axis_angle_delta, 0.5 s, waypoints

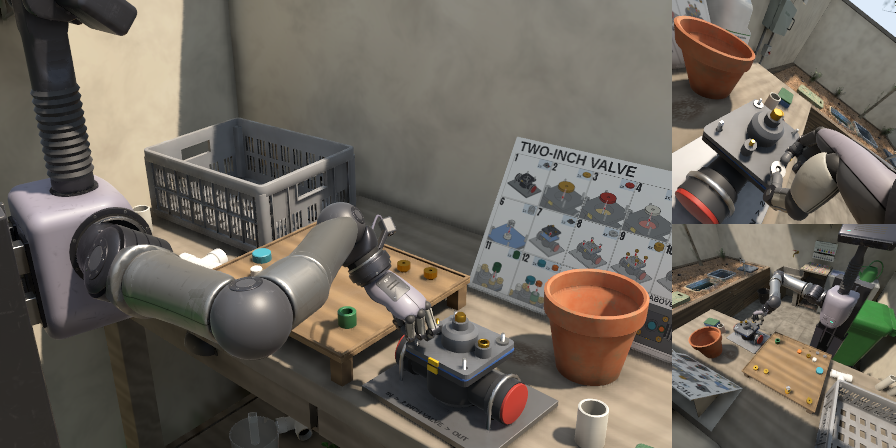R 427 -337 117, 24 5 -97, 19 -98 0, 7, tips 15 24 91, 15 51 92, 5 37 57, -8 35 50. Base. Camera -179 -1133 768, 47 78 -42, 85 -53 -4

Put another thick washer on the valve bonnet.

position: 0.0 0.0 -0.7; gripper: 0.4; thumb: 0.0 0.2 -0.1; index: 0.1 -0.4 -0.2; middle: 0.0 0.0 -0.1; ring: 0.0 0.0 -0.1
base: 0.0 0.0 0.0
